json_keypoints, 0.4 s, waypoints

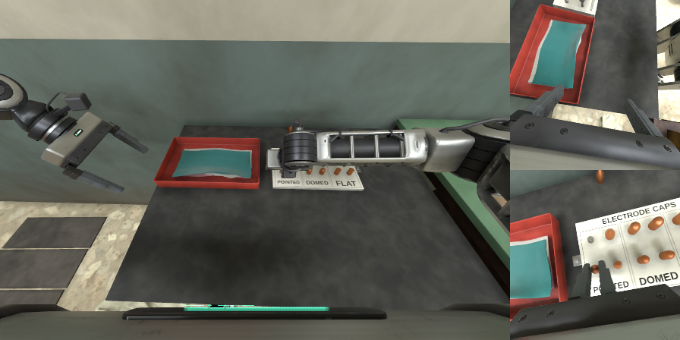R 452 -87 48, 52 -1 -86, -2 -100 0, 15. L 369 295 145, -3 -57 -82, -100 6 0, 109. Base. Head 0 52. Camera 115 0 459, 61 0 -79, 0 -100 0
{"right": {"points": [389.7, -85.9, 150.3, 452.1, -70.0, 47.5, 451.3, -104.6, 47.5]}, "left": {"points": [372.8, 363.9, 243.9, 304.6, 299.4, 145.2, 433.2, 291.5, 145.6]}, "base": [0.0, 0.0, 0.000], "head": [-0.001, 0.909]}

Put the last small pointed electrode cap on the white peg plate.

{"right": {"points": [390.6, -86.0, 138.5, 452.8, -77.4, 35.7, 452.4, -97.4, 35.7]}, "left": {"points": [373.0, 363.7, 243.6, 304.8, 299.2, 144.9, 433.4, 291.3, 145.3]}, "head": [-0.002, 0.907]}
